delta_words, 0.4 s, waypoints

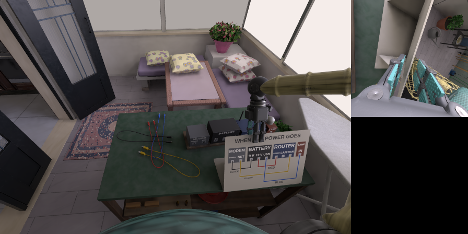R 373 596 463, 8 87 -48, 10 -49 -87, 32. Base. Head -12 45. Camera 851, 0 71 71, 100 0 0

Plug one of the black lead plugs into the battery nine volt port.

R left 38 up 31 away 29 tipaway 3 open 1 B500500500
